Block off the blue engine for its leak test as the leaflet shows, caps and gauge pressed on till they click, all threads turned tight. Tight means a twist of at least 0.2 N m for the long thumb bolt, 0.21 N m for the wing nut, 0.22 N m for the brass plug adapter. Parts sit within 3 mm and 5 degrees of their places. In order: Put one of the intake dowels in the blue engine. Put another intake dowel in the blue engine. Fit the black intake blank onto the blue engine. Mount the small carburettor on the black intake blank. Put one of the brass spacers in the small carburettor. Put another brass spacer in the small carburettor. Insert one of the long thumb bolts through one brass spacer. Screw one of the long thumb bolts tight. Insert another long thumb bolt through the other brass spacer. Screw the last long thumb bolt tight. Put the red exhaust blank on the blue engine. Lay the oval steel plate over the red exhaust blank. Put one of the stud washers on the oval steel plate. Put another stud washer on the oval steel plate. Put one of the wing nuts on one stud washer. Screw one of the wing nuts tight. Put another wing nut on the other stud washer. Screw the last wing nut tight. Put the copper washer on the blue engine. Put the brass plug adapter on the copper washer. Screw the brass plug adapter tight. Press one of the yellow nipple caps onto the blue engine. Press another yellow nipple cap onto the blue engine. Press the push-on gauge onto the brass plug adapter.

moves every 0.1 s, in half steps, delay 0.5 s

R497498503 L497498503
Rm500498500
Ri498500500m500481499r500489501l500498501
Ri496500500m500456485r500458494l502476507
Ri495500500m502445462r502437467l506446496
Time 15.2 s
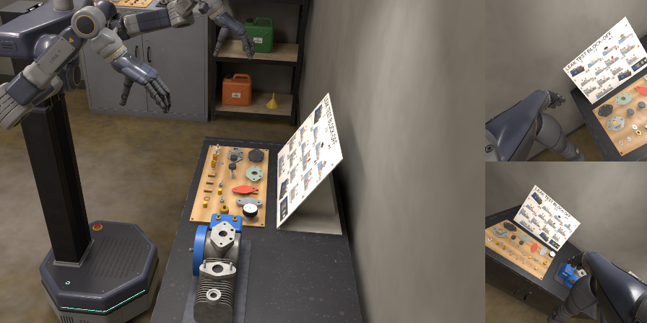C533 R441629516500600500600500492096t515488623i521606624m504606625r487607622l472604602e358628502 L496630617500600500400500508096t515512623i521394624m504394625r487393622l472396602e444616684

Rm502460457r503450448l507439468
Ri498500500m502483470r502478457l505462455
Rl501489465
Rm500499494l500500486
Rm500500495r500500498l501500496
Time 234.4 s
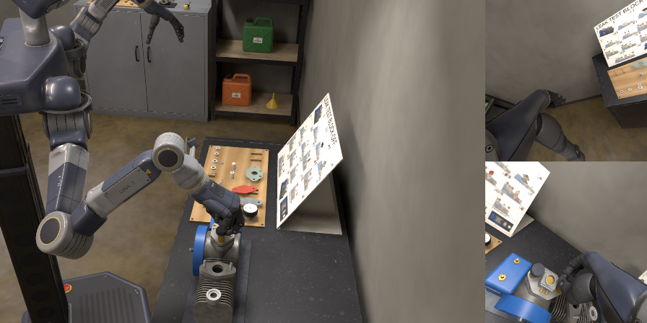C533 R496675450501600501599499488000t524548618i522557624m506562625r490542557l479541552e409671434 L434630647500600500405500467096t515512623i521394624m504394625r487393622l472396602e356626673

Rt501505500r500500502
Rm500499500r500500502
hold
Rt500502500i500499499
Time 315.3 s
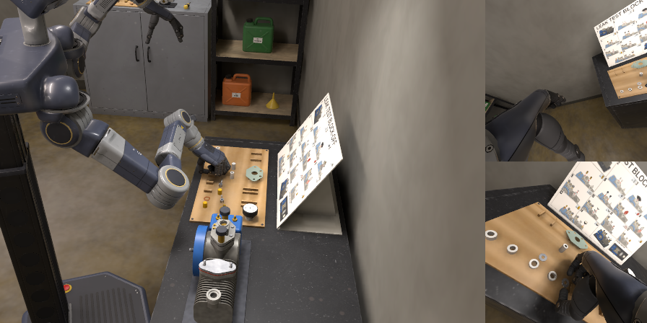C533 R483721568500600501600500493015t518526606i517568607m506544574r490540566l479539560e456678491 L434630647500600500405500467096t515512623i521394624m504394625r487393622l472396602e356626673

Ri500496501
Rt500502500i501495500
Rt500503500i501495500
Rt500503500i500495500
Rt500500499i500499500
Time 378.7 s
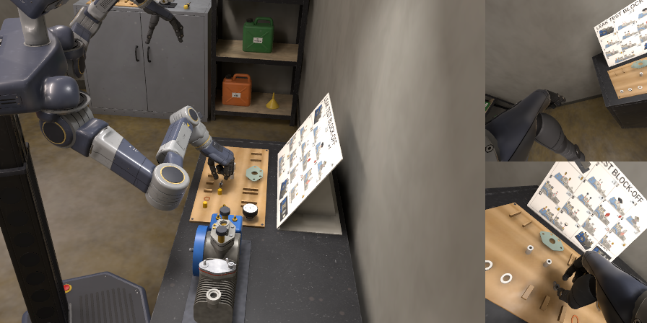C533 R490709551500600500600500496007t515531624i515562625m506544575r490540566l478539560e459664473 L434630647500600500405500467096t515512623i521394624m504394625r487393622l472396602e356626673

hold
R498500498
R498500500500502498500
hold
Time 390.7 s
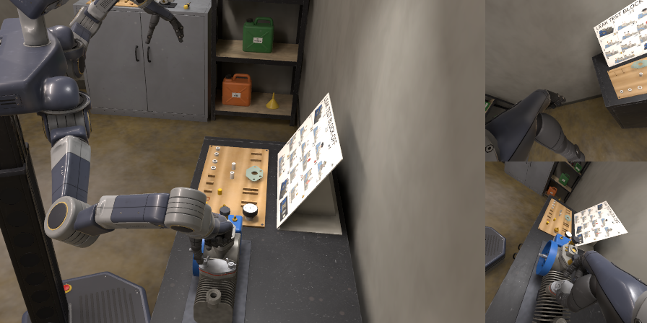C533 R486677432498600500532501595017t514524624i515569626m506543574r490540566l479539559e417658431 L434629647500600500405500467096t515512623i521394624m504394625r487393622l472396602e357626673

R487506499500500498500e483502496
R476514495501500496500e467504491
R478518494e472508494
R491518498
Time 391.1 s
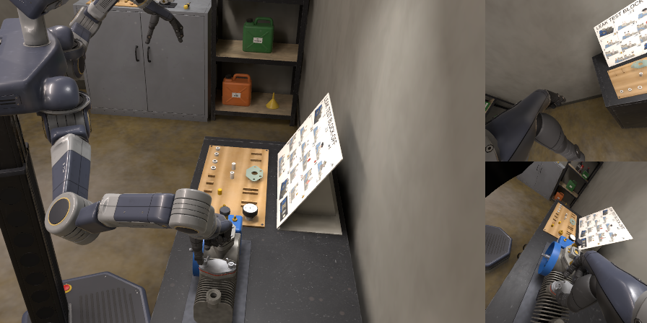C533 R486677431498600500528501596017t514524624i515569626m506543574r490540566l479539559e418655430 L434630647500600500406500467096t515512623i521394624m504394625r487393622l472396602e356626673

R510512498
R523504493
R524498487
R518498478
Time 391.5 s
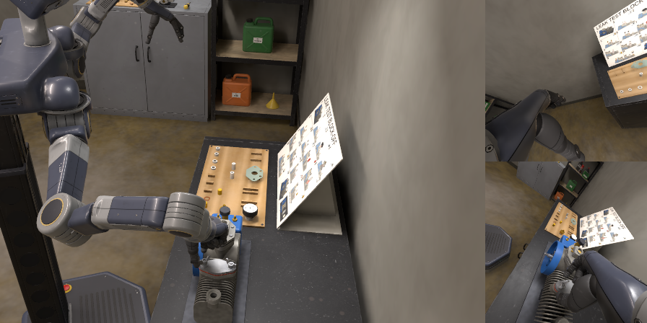C533 R483679431500600500528500596017t514524624i515569626m506543574r490540566l479539559e414655429 L434630647500600500405500467096t515512623i521394624m504394625r487393622l472396602e357626673

R508498472
R500498469
R488498474i500496499
R480500482i500495499
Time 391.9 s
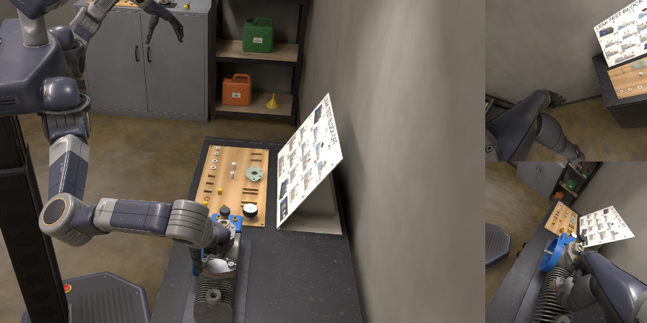C533 R486682429500600500528500596018t514524624i515570626m506543574r490540566l479539559e416655429 L434630647500600500405500467096t515512623i521394624m504394625r487393622l472396602e357626673

R472500492i500494499
R468498503i500494499
R468498515i501494499
R473498526i501495499e472514496
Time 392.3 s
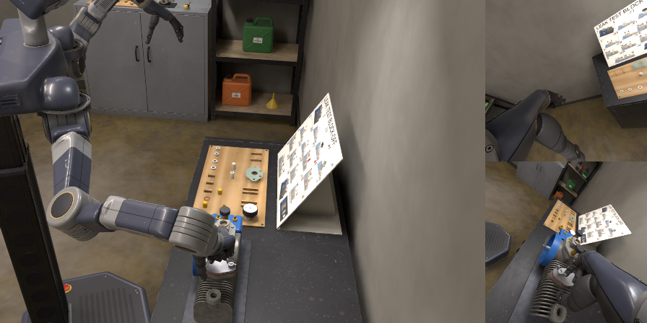C533 R488681424500600500528500596019t514524624i515573626m506543574r490540566l479539559e420652430 L434630647500600500406500467096t515512623i521394624m504394625r487393622l472396602e357626673

R482500530
R493500534i500501500
R508500529i500504501
R519500521i500506502
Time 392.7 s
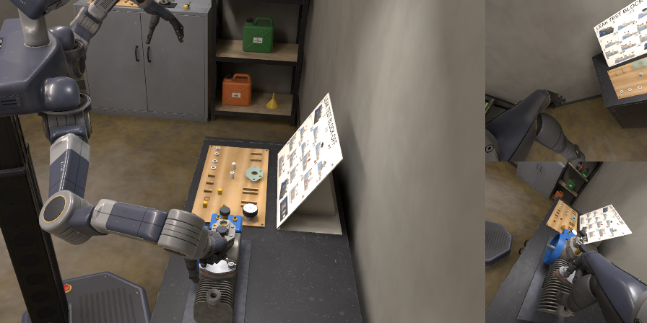C533 R483681423500600500529500596018t514524624i514570625m506543574r490540566l479539559e416653429 L434630647500600500405500467096t515512623i521394624m504394625r487393622l472396602e356626673

R526500509i499507502
R526500496i499508502
R523498485
R517498476i499505500
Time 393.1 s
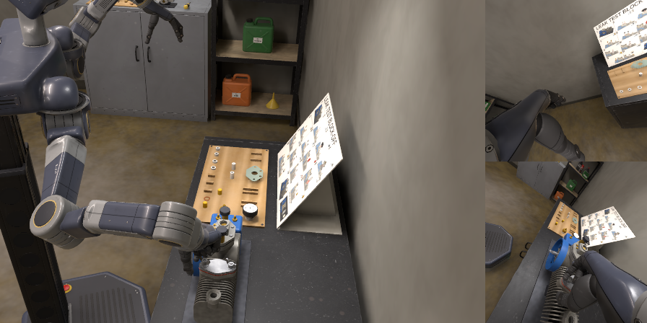C533 R480681428500600500528500596014t514524624i516562624m506543574r490540566l479539559e411656428 L433629647500600500405500467096t515512623i521394624m504394625r487393622l472396602e357626673

R508498470i499501499
R498500470
R487498476i499496499
R476498483i499494499
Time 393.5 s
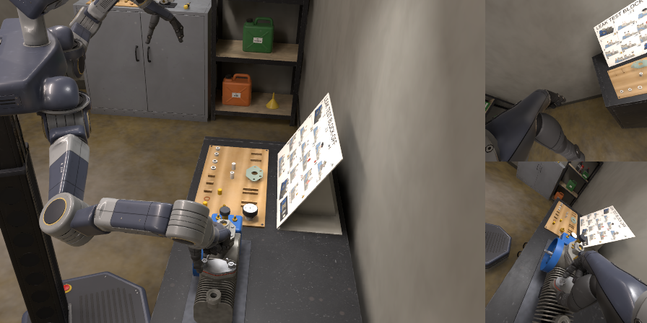C533 R486682429500600500528500596017t514524624i516569626m506543574r490540566l479539559e416655429 L434630647500600500405500467096t515512623i521394624m504394625r487393622l472396602e357626673

R470498494i500492499
R468500505i501491499
R469500517500500502500i501492500
R467500530i501494500e472516496
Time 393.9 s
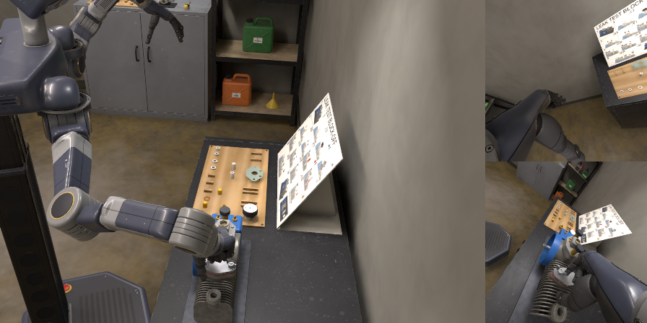C533 R488682424500600500528500596021t514524624i515576626m506543574r490540566l479539559e420652430 L434630647500600500406500467096t515512623i521394624m504394625r487393622l472396602e356626673

R480498533
R495500534i500501500
R512500528i500504501
R524500517i500506501
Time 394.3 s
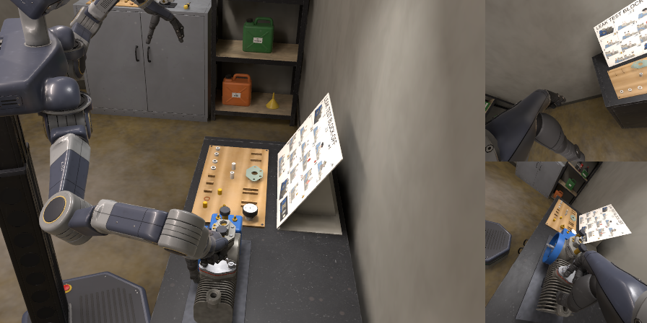C533 R483682423500600500529500596018t514524624i514570625m506543574r490540566l479539559e416653429 L434630647500600500405500467096t515512623i521394624m504394625r487393622l472396602e356626673

R528500504i499507501
R525500493i499508501
R521498483i498507501
R517498474
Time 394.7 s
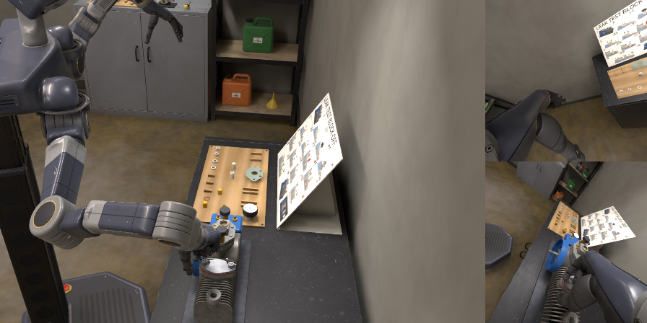C533 R480682429500600500529500596014t514524624i516562624m506543574r490540566l479539559e411657429 L433629647500600500405500467096t515512623i521394624m504394625r487393622l472396602e357626673

R506498470
R496500470
R482500475i500496499
R474500485i500494499
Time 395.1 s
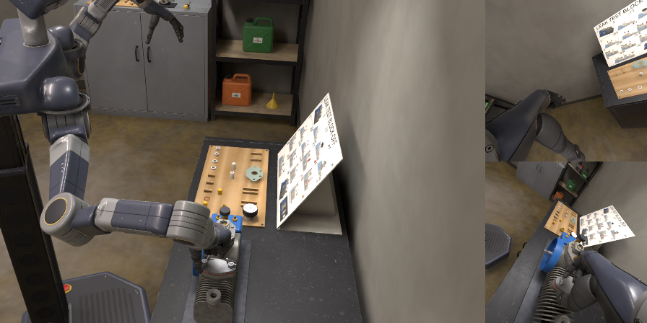C533 R486682429499600500528500596017t514524624i516569626m506543574r490540566l479539559e416655430 L434630647500600500405500467096t515512623i521394624m504394625r487393622l472396602e357626673

R469498497i501493499
R469498509i501493499
R468498521i501493499e472512494
R474498530i501495499
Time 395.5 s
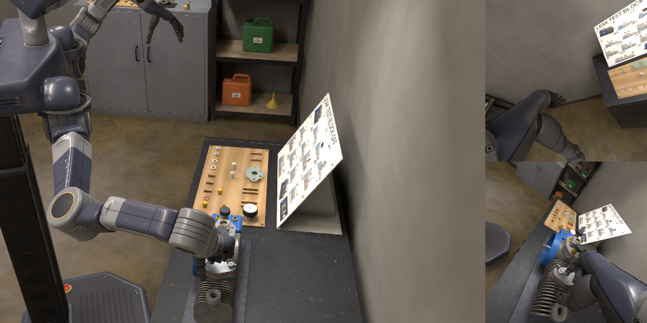C533 R488682424500600500528500596020t514524624i514575626m506543574r490540566l479539559e420652430 L434630647500600500406500467096t515512623i521394624m504394625r487393622l472396602e357626673

R485498534i501497500
R499500533i500502501
R514502526i500504501
R524502515i499506501
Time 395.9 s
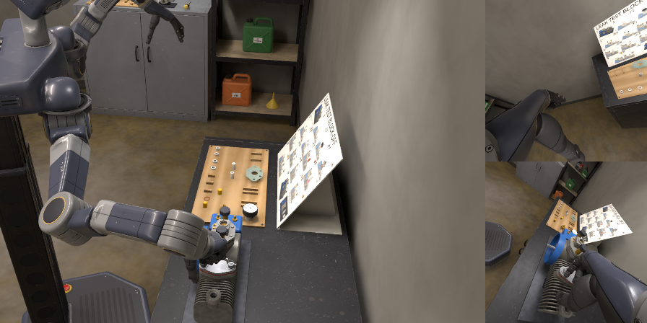C533 R483682423500600500529500596018t514524624i514569625m506543574r490540566l479539559e415654429 L434630646500600500405500467096t515512623i521394624m504394625r487393622l472396602e356626673

R527500500i499507501
R527500490i499507501
R520498479i499507501
R514498472
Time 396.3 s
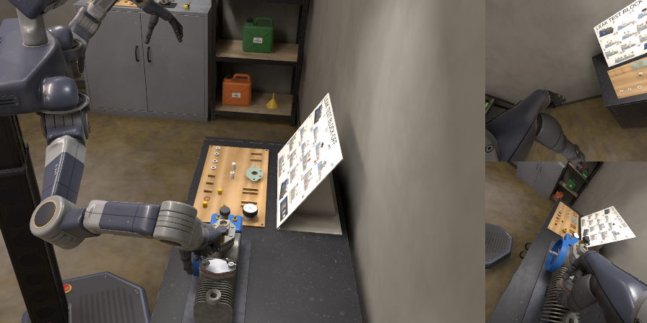C533 R481682429500600500529500596014t514524624i516563624m506543574r490540566l479539559e411657429 L433629647500600500405500467096t515512623i521394624m504394625r487393622l472396602e357626673

R501498469i499501500
R492500471i499497500
R481500478i499495500
R473500487i500493500
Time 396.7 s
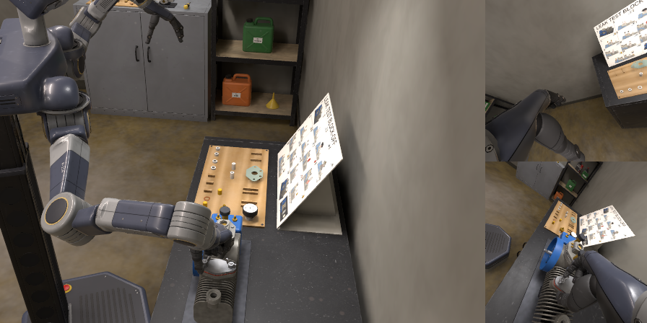C533 R487682429499600500528500596018t514524624i516570625m506543574r490540566l479539559e417655430 L434630647500600500405500467096t515512623i521394624m504394625r487393622l472396602e357626673

R469500500i501492499
R468498511i501491499
R466500524i501492499e470514494
R474500532i501495499
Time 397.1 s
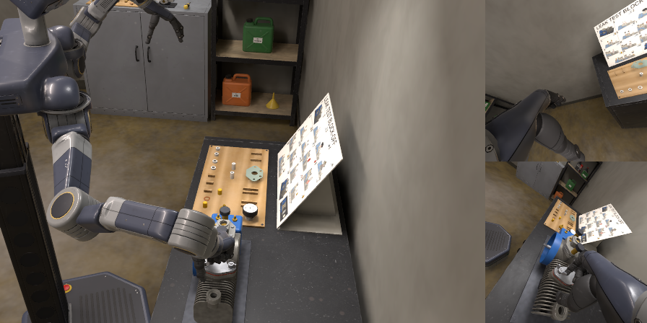C533 R487682423500600500528500596021t514524624i514576626m506543574r490540566l479539559e420652430 L434630647500600500406500467096t515512623i521394624m504394625r487393622l472396602e356626673

R487498534
R505500532i500502500
R519500522i500505501
R527500513i499507501
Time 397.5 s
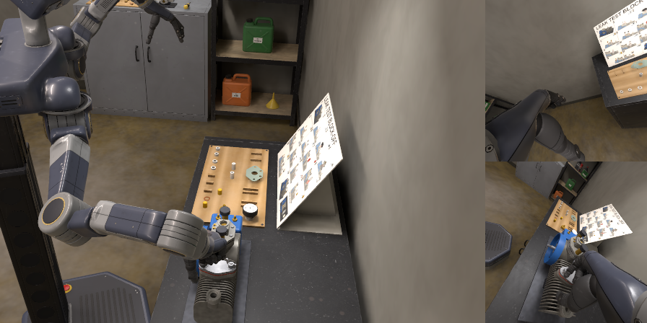C533 R483682423500600500529500596017t514524624i514569626m506543574r490540566l479539559e415654429 L434630646499600500405500467096t515512623i521394624m504394625r487393622l472396602e356626673

R526500498i499508502
R523500491i499508502
R508500500i498507501
R497502515
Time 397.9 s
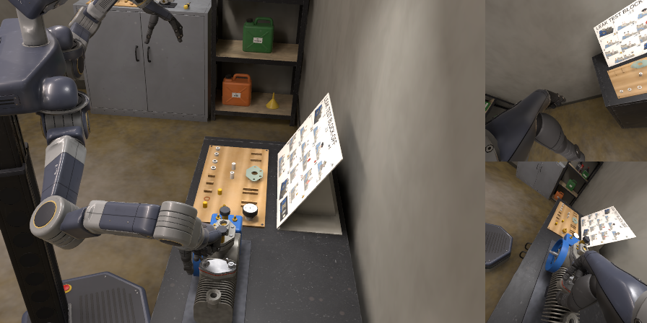C533 R481682429500600500529500596014t514524624i516562624m506543574r490540566l479539559e411657429 L433629647500600500405500467096t515512623i521394624m504394625r487393622l472396602e357626673

R492502512i499500500
Ri500498500
R496498501
Ri501498500
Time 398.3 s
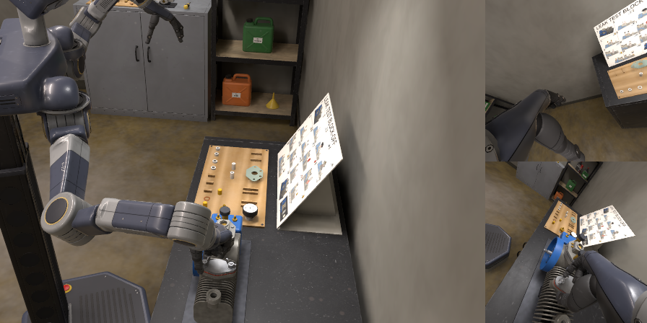C533 R486682430499600500528500596018t514524624i516571626m506543574r490540566l479539559e417655430 L434630647500600500405500467096t515512623i521394624m504394625r487393622l472396602e357626673

Rt500504500i500494500
Rt500505500i500493500
Rt500505500i500493499
Rt500505500
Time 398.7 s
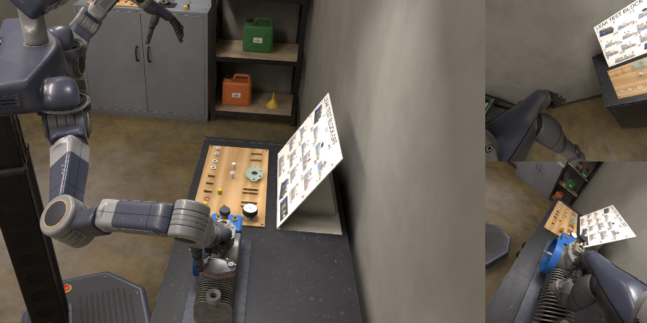C533 R486683431500600500529500596018t514524624i515571626m506543574r490540566l479539559e416657430 L434630647500600500405500467096t515512623i521394624m504394625r487393622l472396602e357626673

Rt501504499i501493498
Rt502514495i503484495m500500498r500500498l500500498
Rt501505499i501496499m500501500r500499500l500499500
Rt501511497i501491497m500500498r500500498l500500498
R496498499500506500500t503518494i502484493m500500497r500500497l500500497
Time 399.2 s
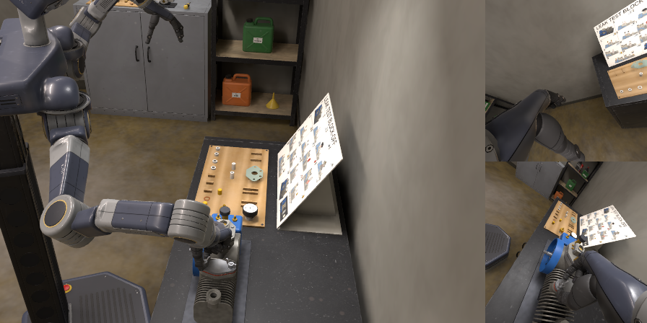C533 R486683432500600500529500596011t515528624i515564626m506543574r490540566l479539559e416657430 L434630647500600500405500467096t515512623i521394624m504394625r487393622l472396602e357626673

R496500499500540500500l501500497
R496500499500576500500t504514495i503486495m500500497r500500497l501501498e434538496
R496504499500594500500t502506499i501493498m500500497r500500497l501501498
R498504498500598500500t502502500i500497499m500500497l500500498e437556513
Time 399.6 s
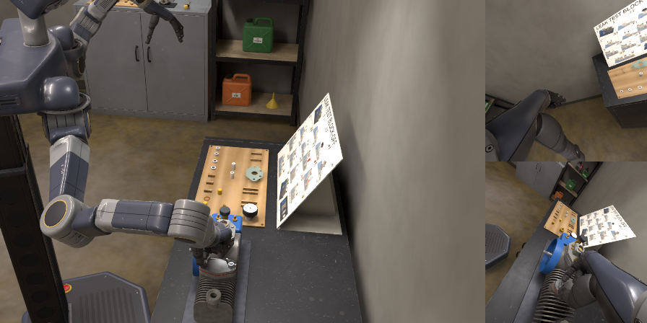C533 R486683432500600500529500596001t514534623i517558624m506543573r490540565l479539558e416657430 L434630647500600500405500467096t515512623i521394624m504394625r487393622l472396602e357626673

R498504498500598500500t503498501i499500500m500500497r500501497l500500498e468580533
R498504498500598500500t503496501i499502500m500500497l500500498e503596553
R497504497500598500500t504494502i499504501m500501498l500501499e523588558
R497504497500600500500t505493503i499505502m500501500r500501500l500501500e523562548
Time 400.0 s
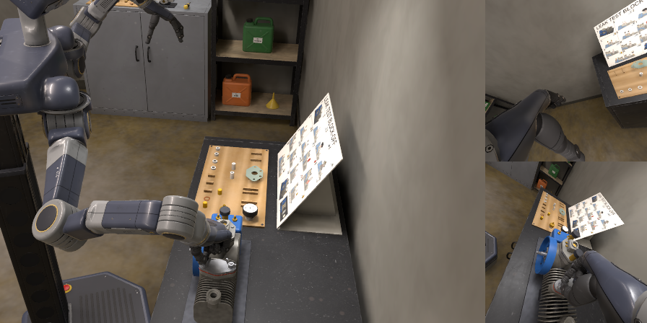C533 R486682432500600500554500584000t514542621i517554623m506543570r490540562l479539556e409661429 L434630647500600500405500467096t515512623i521394624m504394625r487393622l472396602e357626673

R495504495500600500500t505492503m500500502r500501502l500500502
R495504495500600500500m500499503r500500503
R495504495500600502500i498506502m500499503r500499503l500499503
R493504495500592502500t507491503m500500503r500499503e535490501
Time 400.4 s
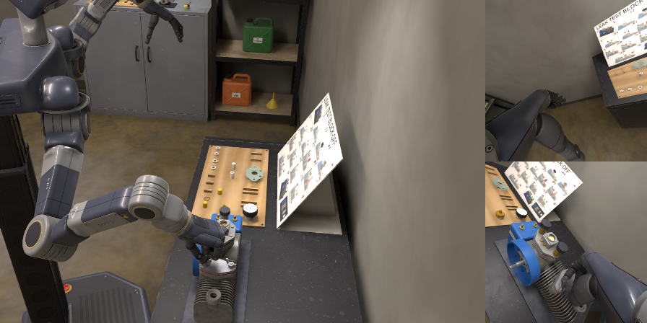C533 R486682432500600500596500528000t511542621i517554623m506544566r490541558l479540553e402676436 L433630647500600500406500467096t515512623i521394624m504394625r487393622l472396602e357626673

R493504495498560500500i498507502m500500503l501500502
R491504496r500500502l501500502
Rt509492504i498506502m500500502
hold
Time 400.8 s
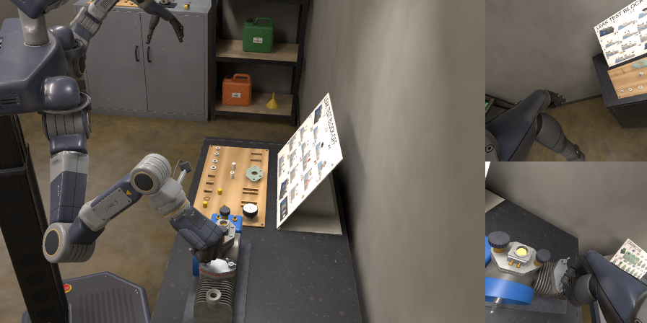C533 R486682432500600500590500457000t508542621i518554623m506544567r490542560l478540554e407685443 L434630647500600500406500467096t515512623i521394624m504394625r487393622l472396602e356626673

R496498499500500500500r500500501
Rt509490504i498507502m500500501
Rt509492503i498505502
hold
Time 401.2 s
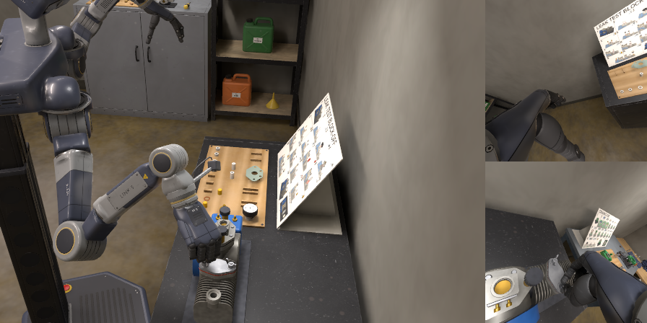C533 R487682432501600500564499423000t506543620i518553623m506543571r490541563l479540557e412683443 L434630647500600500405500467096t515512623i521394624m504394625r487393622l472396602e356626673

R498498500500500500500
hold
hold
hold
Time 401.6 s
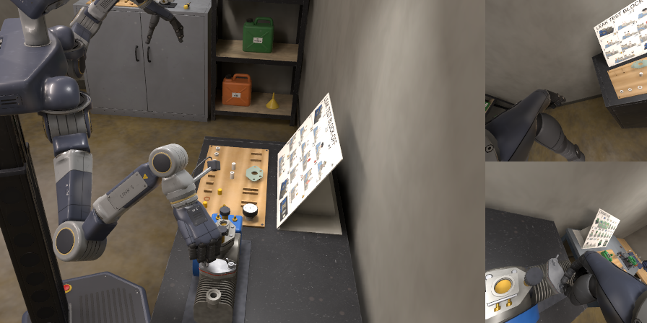C533 R487682432501600500565500424000t506543621i518553623m506543572r491541564l479540558e412683443 L434630647500600500405500467096t515512623i521394624m504394625r487393622l472396602e356626673

R498498500500500500500
hold
hold
hold
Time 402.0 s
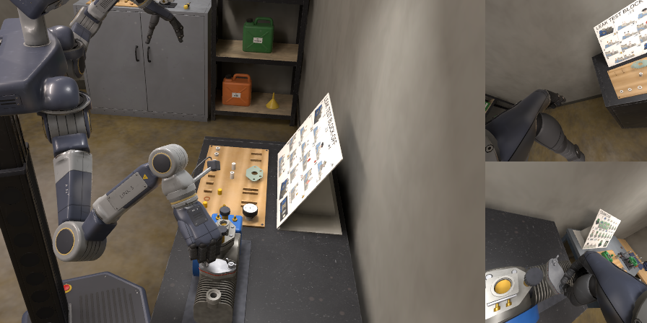C533 R487682432501600500565500424000t506542621i517552623m506543573r491541564l479540558e412683443 L434629647500600500405500467096t515512623i521394624m504394625r487393622l472396602e357626673

hold
R492502500500464502500t509493503l500500501
R489504496500424502500t508491503i498509502m500500501r500500501
R489498496500428500500t507489503i498511502
R491490498500450498500t505487503i498511502m500500501r500500502l500499501e477494491
R493478497500460498500t505485503i498511502m500500501
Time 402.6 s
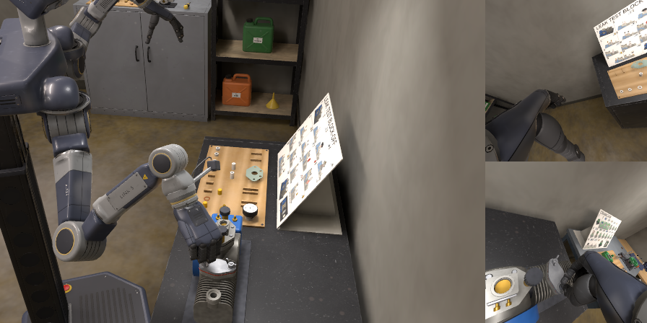C533 R487682432500600500565500424000t506542621i517552623m506543573r491541564l479540558e412683443 L434630647500600500405500467096t515512623i521394624m504394625r487393622l472396602e357626673

R496472501500464500500t505487503i499507501
R498478500500478500500t502496501i500503500
Rt500501500i500500499
Ri500498500
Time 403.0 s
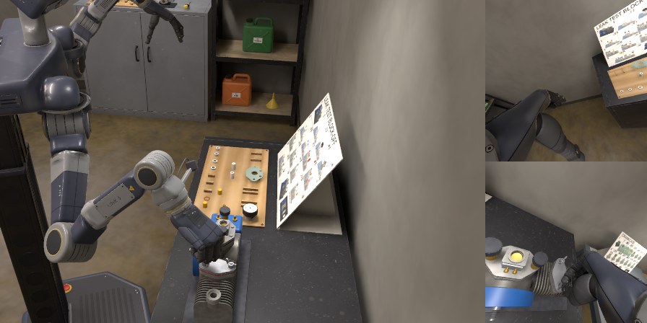C533 R486681432500600500591500459000t511541622i516557624m506543574r491541565l479540559e407684442 L434630647500600500406500467096t515512623i521394624m504394625r487393622l472396602e356626673

hold
hold
hold
hold
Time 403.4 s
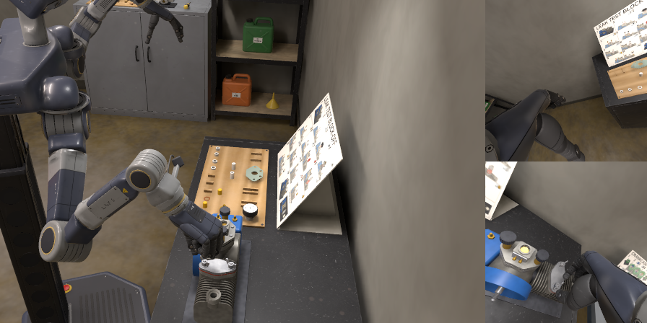C533 R486677432500600500598500479013t516527625i515566626m506543574r491541566l479539559e406680439 L434630647500600500406500467096t515512623i521394624m504394625r487393622l472396602e357626673

R496500499
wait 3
Rt500499500i500502500
Rt499491502i499512502
Rt499476502i499527501
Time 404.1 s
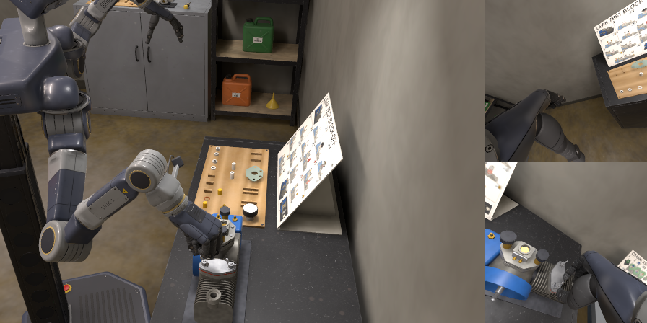C533 R486677431500600500598500479010t516529624i515564626m507543574r491541566l479539559e406680439 L434630647500600500405500467096t515512623i521394624m504394625r487393622l472396602e357626673

Rt500466499i500534498
Rt501469497i501528496
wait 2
Rt500497499
hold
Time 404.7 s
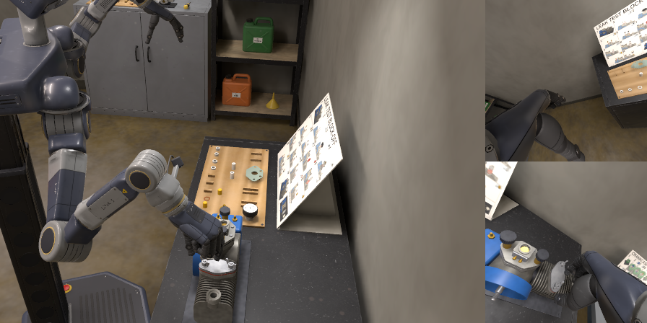C533 R486677431500600500598500479036t515513627i514584628m506543574r491541566l479539559e406680439 L434630647500600500405500467096t515512623i521394624m504394625r487393622l472396602e357626673

hold
hold
hold
hold
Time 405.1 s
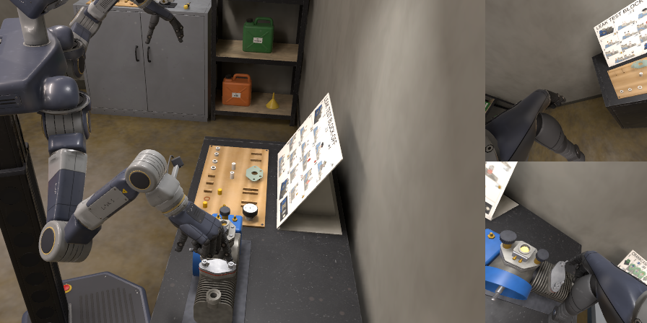C533 R486677431500600500598500479071t516488623i515605624m506543574r491541566l479539559e406680439 L434630647500600500405500467096t515512623i521394624m504394625r487393622l472396602e357626673

hold
R499476513500496500500t500510502i500490502
R496454529500494500500t500516501i500483499
R494454559500492500500t500515499i500485497
R494466585500492500500t500511494i500488489e523486495
R493482600500492500500t500510488i501488484
R492498604500492500500t500511484i501489487
R492508604502494500500t501512488i501490493e520502508
